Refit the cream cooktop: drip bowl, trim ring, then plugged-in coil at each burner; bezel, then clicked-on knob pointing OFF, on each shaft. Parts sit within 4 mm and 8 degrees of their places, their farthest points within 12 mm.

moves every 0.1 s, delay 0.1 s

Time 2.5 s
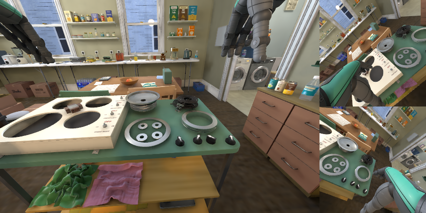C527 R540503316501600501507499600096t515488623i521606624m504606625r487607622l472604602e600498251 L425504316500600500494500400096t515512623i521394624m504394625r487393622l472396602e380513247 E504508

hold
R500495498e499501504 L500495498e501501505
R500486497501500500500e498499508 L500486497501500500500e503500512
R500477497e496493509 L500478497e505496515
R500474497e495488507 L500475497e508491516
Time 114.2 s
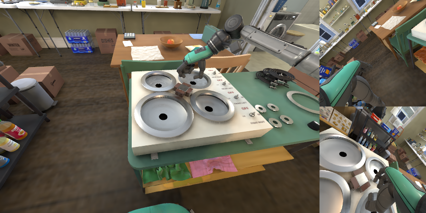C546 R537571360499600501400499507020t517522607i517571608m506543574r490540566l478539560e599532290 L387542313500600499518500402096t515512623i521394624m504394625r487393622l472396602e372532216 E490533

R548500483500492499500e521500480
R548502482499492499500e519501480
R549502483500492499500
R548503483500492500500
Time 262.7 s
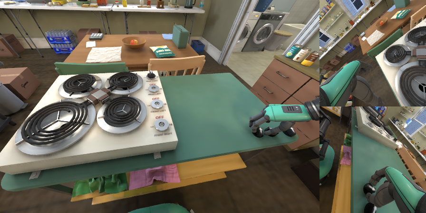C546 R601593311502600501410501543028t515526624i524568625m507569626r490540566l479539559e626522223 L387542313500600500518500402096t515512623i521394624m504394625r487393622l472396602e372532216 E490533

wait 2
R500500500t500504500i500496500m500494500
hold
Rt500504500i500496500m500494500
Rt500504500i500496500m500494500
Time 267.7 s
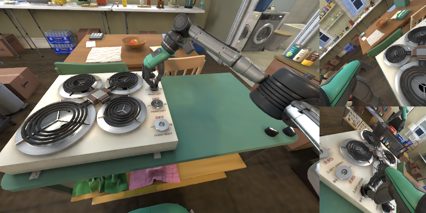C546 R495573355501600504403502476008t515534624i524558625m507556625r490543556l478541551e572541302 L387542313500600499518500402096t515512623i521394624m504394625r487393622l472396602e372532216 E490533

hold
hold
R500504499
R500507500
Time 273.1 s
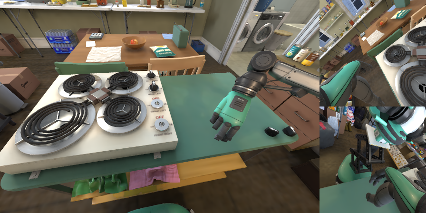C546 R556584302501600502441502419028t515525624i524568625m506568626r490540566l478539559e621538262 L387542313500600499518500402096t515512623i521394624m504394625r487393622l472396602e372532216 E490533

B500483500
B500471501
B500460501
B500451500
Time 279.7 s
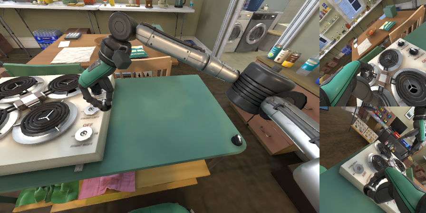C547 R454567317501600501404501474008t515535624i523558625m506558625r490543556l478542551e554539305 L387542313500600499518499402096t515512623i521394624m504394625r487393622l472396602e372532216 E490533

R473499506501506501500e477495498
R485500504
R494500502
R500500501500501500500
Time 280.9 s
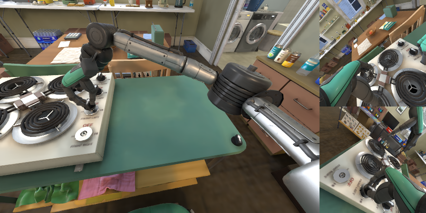C546 R441571321498600501401498484008t515535624i523558625m506558625r490543556l478542551e544540304 L387542313500600499518499402096t515512623i521394624m504394625r487393622l472396602e372532216 E490533

R500505500
hold
R500500500
hold
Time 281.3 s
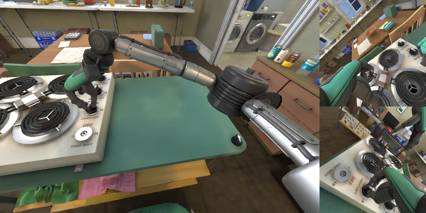C546 R441574321498600501401498484008t515535624i523558625m506558625r490543556l478542551e544541304 L387542313500600499518500402096t515512623i521394624m504394625r487393622l472396602e372532216 E490533

hold
hold
R500503500
R500507500
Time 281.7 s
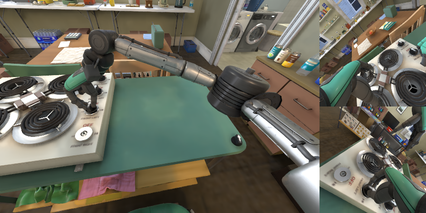C546 R441574321498600501401498484008t515535624i523558625m506558625r490543556l478542551e544541304 L387542313500600499518500402096t515512623i521394624m504394625r487393622l472396602e372532216 E490533

R501510500
R501513500
R500516501
R500519501
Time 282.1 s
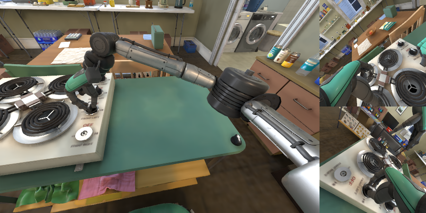C546 R440575321497600502401497484008t515535624i523558625m506557625r490543556l478542551e544542304 L387542313500600500518500402096t515512623i521394624m504394625r487393622l472396602e372532217 E490533

R500519501499500499500
R500517501
R500511501
R500504501
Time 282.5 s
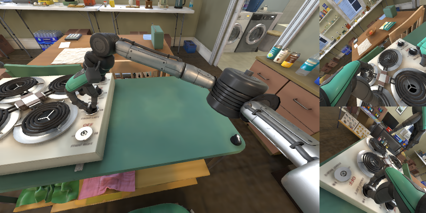C546 R440575321497600501401497485008t515535624i523558625m506558625r490543556l478542551e544543304 L387542313500600500518500402096t515512623i521394624m504394625r487393622l472396602e372532217 E490533

R500499501
R500496500e501495501
R500496500
hold
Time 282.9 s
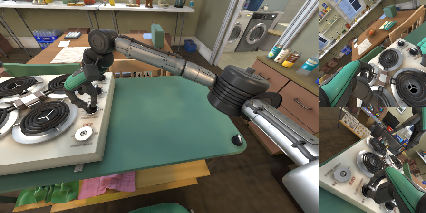C547 R441574321498600501401498484008t515535624i523558625m506558625r490543556l478542551e544541304 L387542313500600499518499402096t515512623i521394624m504394625r487393622l472396602e372532216 E490533

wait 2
Rt501511496i499494498m500495497
Rt500504499i500498499m500498499
Rt500499500i500501500m500501500
Rt500499500i500501500m500501500
Rt500498500i500502500m500502500
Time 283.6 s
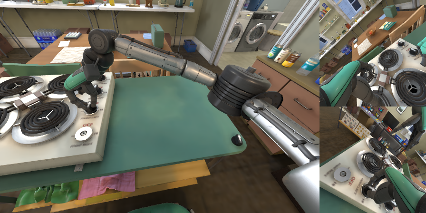C547 R441574321498600501401498484010t515533625i524559625m507559625r490543556l478542551e544541304 L387541313500600499518500402096t515512623i521394624m504394625r487393622l472396602e372532216 E490533

Rt500498500i500503500m500503500
Rt500495500i500506500m500506500r500499501l500499501
Rt500493500i500507500m500508500r500499502
Ri500506500r500498506l500499504
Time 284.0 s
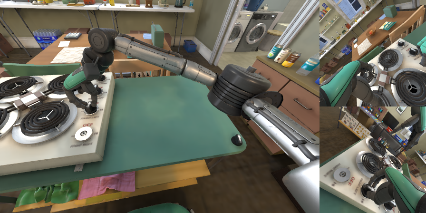C547 R441573321498600501401498484017t515531625i524562625m507562625r490543556l478542551e544541304 L387542313500600499518500402096t515512623i521394624m504394625r487393622l472396602e372532216 E490533

Rr500499505l501497505
Rl501499506
Rr501498503
R501498500r500499503l500501503
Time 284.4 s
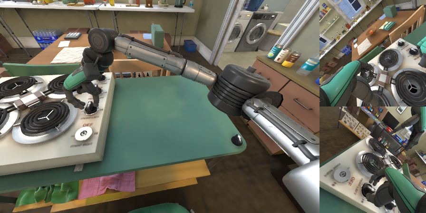C547 R441573321498600501401498484028t515525625i524568625m507569625r490541561l478539556e544541304 L387542313500600499518500402096t515512623i521394624m504394625r487393622l472396602e372532216 E490533

R501492500r500499503
R503486499
R512483498500501500500r500500502
R525484497500502500500r500501501l501499501
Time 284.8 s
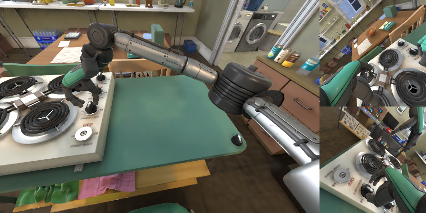C547 R441570321498600501401498484029t515525625i524568625m507569625r490539565l478540559e545539304 L387542313500600499518499402096t515512623i521394624m504394625r487393622l472396602e372532216 E490533

R539489495500503500500r500501501
R548494493500504500500e549500498
R553499492500505499500e553501494
R554502492500504499500e553503490
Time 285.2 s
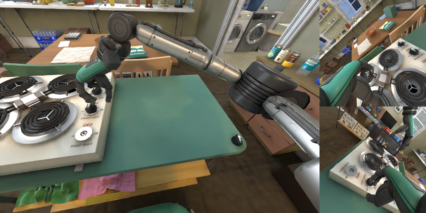C546 R457565319497600501401497489029t515525625i524568625m507569625r490540566l479539560e560539305 L387542313500600499518499402096t515512623i521394624m504394625r487393622l472396602e372532216 E490533

R553505492500504499500e552505486
R553506493499504499500e551504482
R553507493499504499500
R553507492500504499500
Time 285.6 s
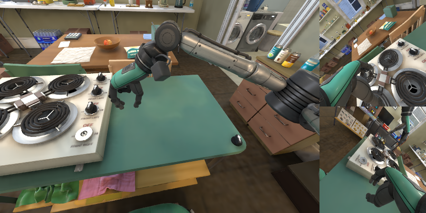C546 R480567315498600502400498496029t515525625i524568625m507569625r490540566l479539560e583541299 L387542313500600499518500402096t515512623i521394624m504394625r487393622l472396602e372532216 E490533

R553508492500504499500
R553509492499504499500
R553509493499504499500
R553509493500504499500
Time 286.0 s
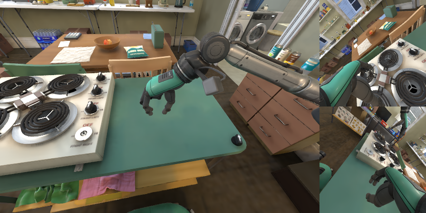C547 R503570312498600502400498502029t515525625i524568625m507569625r490540566l479539560e604542285 L387542313500600500518500402096t515512623i521394624m504394625r487393622l472396602e372532216 E490533

R553509493500504500500
R552510493499504500500
R552510493499505499500
R552510493500505499500
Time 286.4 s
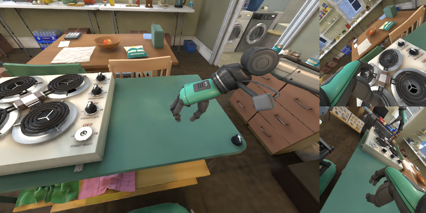C547 R526574309498600502400498509029t515525625i524568625m507569625r490540566l479539560e620537263 L387542313500600500518500402096t515512623i521394624m504394625r487393622l472396602e372532216 E490533

R552510493500504499500
R552511493500504499500e508480451
R552511493500504500500
R551511494500504500500
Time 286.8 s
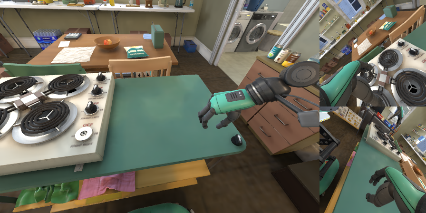C546 R549579306500600503401499516029t515525625i524568625m507569625r490540566l479539560e627527240 L387542313500600500518500402096t515512623i521394624m504394625r487393622l472396602e372532216 E490533

R546511494499504499500
R540509495499503499500
R530506496500502499500
R520504498500502500500
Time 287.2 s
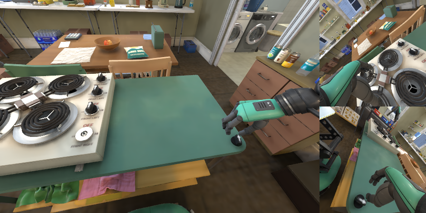C546 R569584303500600502402499521029t515525625i524568625m507569625r490540566l479539560e627522225 L387542313500600499518500402096t515512623i521394624m504394625r487393622l472396602e372532216 E490533

R510502499
hold
hold
hold
R500506498500500498500
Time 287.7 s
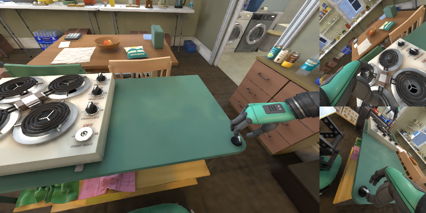C546 R575585303500600502403499523029t515525625i524568625m507569625r490540566l479539560e626521222 L387542313500600499518500402096t515512623i521394624m504394625r487393622l472396602e372532216 E490533

R501513497499500497500
R501514498
R501513500
R500511500
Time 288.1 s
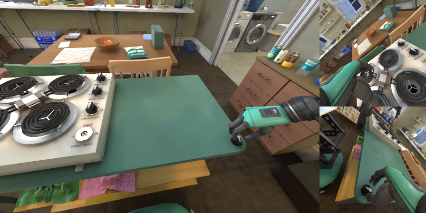C546 R575589302502600502403502523029t515525625i524568625m507569625r490540566l479539560e626521223 L387542313500600500518500402096t515512623i521394624m504394625r487393622l472396602e372532216 E490533

R500509500
hold
hold
R500500500
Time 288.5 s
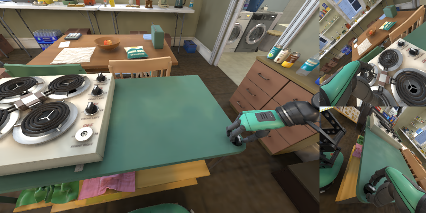C546 R575593302502600501403502523029t515525625i524568625m507569625r490540566l479539560e626521224 L387542313500600499518500402096t515512623i521394624m504394625r487393622l472396602e372532216 E490533

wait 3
Rt500506500i500495500m500495500
hold
Rt500506500i500495500m500495500
Rt500506500i500495500m500495500
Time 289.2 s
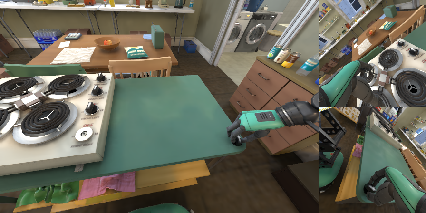C546 R575593302502600502403502523020t515530625i524564625m507565625r490540566l479539560e626521224 L387542313500600499518500402096t515512623i521394624m504394625r487393622l472396602e372532216 E490533

Rt500505500i500495500m500495500
Rt500505500i500495500m500494500
Rt500506500i500494500m500494500
Rt500504498i500498499m500498499
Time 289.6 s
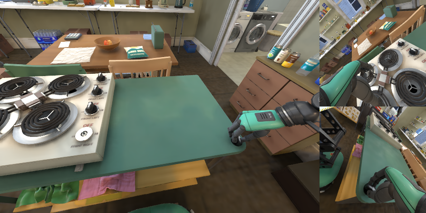C546 R575593302502600502403502523011t515534625i524560626m507559626r490540566l479539560e626521224 L387542313500600499518500402096t515512623i521394624m504394625r487393622l472396602e372532216 E490533

Rt501510496i499497498m499497497r500500498l500501498
Rt501516494i498495497m499495496r500500497l501500497
R500496500i498494498m499494497
R500488500i499493498r500500497l501500497
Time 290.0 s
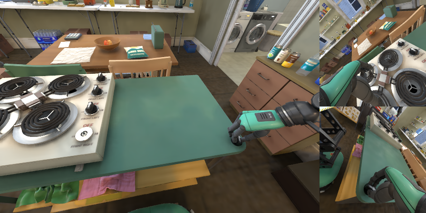C546 R575593302502600501403502523009t515536624i524559625m506559625r490540564l479539558e626521224 L387542313500600499518499402096t515512623i521394624m504394625r487393622l472396602e372532216 E490533

R494482502500499500500r500500497
R484479505l500500497
R472480510500498500500r500500497l500500498
R460482515500497500500
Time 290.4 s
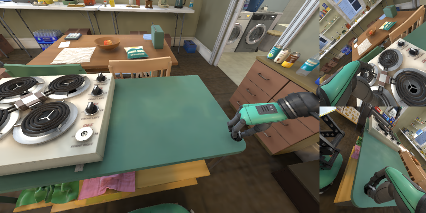C546 R571586304502600502402502522009t515536624i524559625m506559625r490540561l479539555e626522225 L387542313500600500518500402096t515512623i521394624m504394625r487393622l472396602e372532216 E490533

R452485517500497500500r500501497l500501498
R449488517500497500500
R449489516500496500500
R448490515500496500500r500501498l500501499
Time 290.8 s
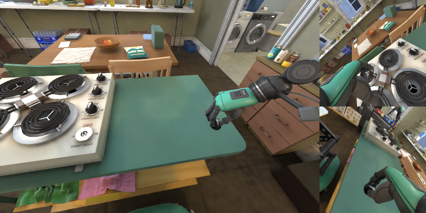C546 R550579311503600501401502517009t515536624i524559625m506559625r490541558l479540553e627528243 L387542313500600499518500402096t515512623i521394624m504394625r487393622l472396602e372532216 E490533

R447491514500497500500
R447492512500496501500e477518552
R447493510500496501500r499502499l500501499e471514550
R446493508501496500500
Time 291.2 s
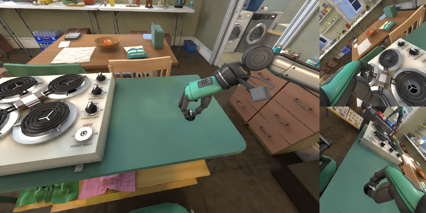C547 R527575317502600501401502511009t515536624i524559625m506559625r490541556l478541552e619538266 L387542313500600499518499402096t515512623i521394624m504394625r487393622l472396602e372532216 E490533

R445493506501496500500
R446494504500495500500
R446493501500495501500
R445494498501495501500e457500532
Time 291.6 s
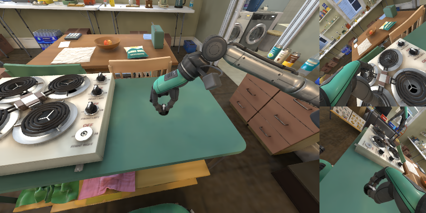C546 R503573319503600501400503504009t515536624i524559625m506559625r490543556l478542551e602543286 L387542313500600499518500402096t515512623i521394624m504394625r487393622l472396602e372532216 E490533

R445494494501495500500e456497528
R446494491500495500500e455497523
R447495487500495501500e455497519
R449496482500494501500e456497515
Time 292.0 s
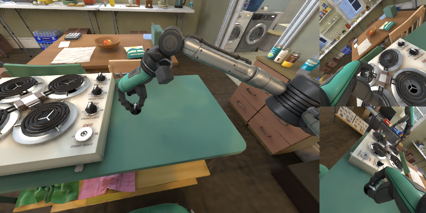C546 R478571317503600501400503497009t515536624i524559625m506559625r490543556l478542551e582543299 L387542313500600500518500402096t515512623i521394624m504394625r487393622l472396602e372532216 E490533

R451496478500494501500e456496512
R452495473500494501500
R457496470500495500500
R464497470501496500500
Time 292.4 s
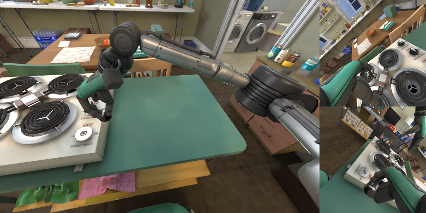C547 R457568306503600501401503487009t515536624i524559625m506559625r490543556l478542551e562541304 L387542313500600499518499402096t515512623i521394624m504394625r487393622l472396602e372532216 E490533

R473497474501496501500
R482498481500497501500
R490499488i498492497
hold
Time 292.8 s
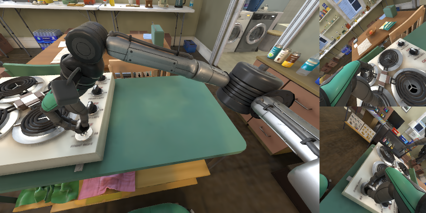C546 R446568296503600501402503483009t515536624i524559625m506559625r490543556l478542551e550539305 L387542313500600499518500402096t515512623i521394624m504394625r487393622l472396602e372532216 E490533

hold
hold
hold
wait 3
R499505502498500501500
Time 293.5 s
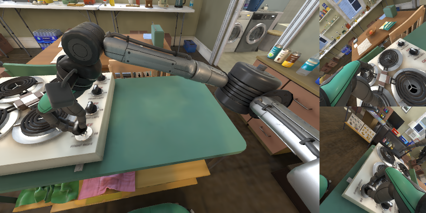C547 R446568295502600501402503483008t515536624i523559625m506559625r490543556l478542551e549539305 L387542313500600499518500402096t515512623i521394624m504394625r487393622l472396602e372532216 E490533

R498510504497501502500
R498511503
R499509501
R500509500
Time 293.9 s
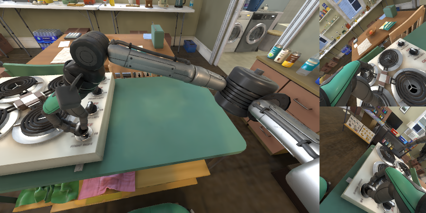C547 R445571296501600498401501483008t515536624i523559625m506559625r490543556l478542551e549542304 L387542313500600499518499402096t515512623i521394624m504394625r487393622l472396602e372532216 E490533

R500508500
R500505500
hold
hold
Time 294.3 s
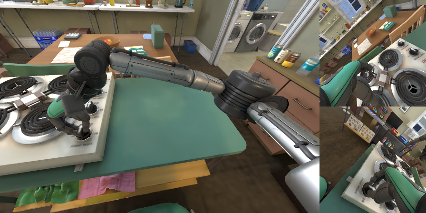C546 R445574297501600499401501483008t515536624i523559625m506559625r490543556l478542551e550544304 L387542313500600500518500402096t515512623i521394624m504394625r487393622l472396602e372532216 E490533

R500504500
R500507500
R500511500
R500514500
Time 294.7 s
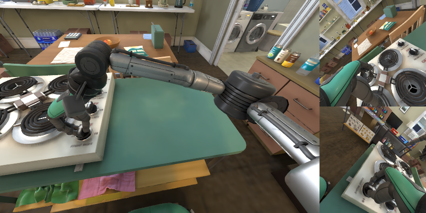C546 R445575297500600499401500483008t515536624i523559625m506559625r490543556l478542551e549544304 L387542313500600500518500402096t515512623i521394624m504394625r487393622l472396602e372532216 E490533

R500518500i499494498e503504499
R501520500
R500520500
R500519501
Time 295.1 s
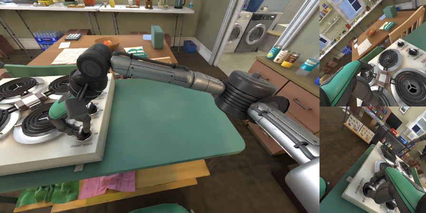C546 R444576297500600499401499484008t515535624i523559625m506559625r490543556l478542551e549544305 L387542313500600500518500402096t515512623i521394624m504394625r487393622l472396602e371532217 E490533

R500513501
R500506500
R500501500
R500498500
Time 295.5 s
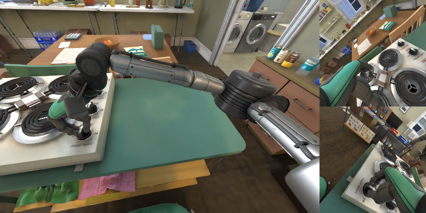C546 R445575297501600499401501483008t515535624i523559625m506559625r490543556l478542551e550544304 L387542313500600499518500402096t515512623i521394624m504394625r487393622l472396602e372532216 E490533

R500497500
hold
hold
hold
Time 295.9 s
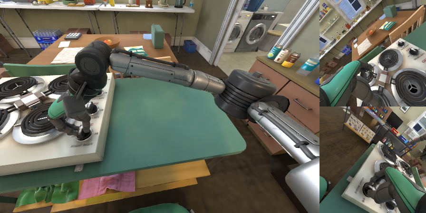C546 R445575297501600499401501483009t515536624i523559625m506559625r490543556l478542551e550544304 L387542313500600500518500402096t515512623i521394624m504394625r487393622l472396602e372532216 E490533

Rt501511497i500495499m500495498
Rt500504499i500498499m500498499
Rt500499500i500501500m500501500
Rt500499500m500501500
Rt500498500i499502500m500502500
Rt500498500i500503500m500503500
Rt500494500i500506500m500506500r500499501l500499501
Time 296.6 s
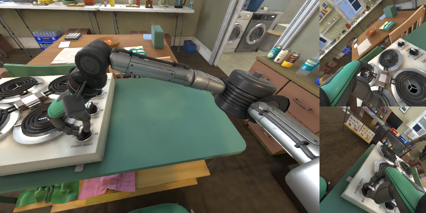C546 R445574297501600499401500483013t515533625i523561625m506561625r490543556l478542551e550543304 L387542313500600500518500402096t515512623i521394624m504394625r487393622l472396602e372532216 E490533

Rt500493500i500506500m500506500r500499502l500500503
Ri500505500m500505500r500498506l500499504
Rr500499504l501498506
Ri501501500r501497504
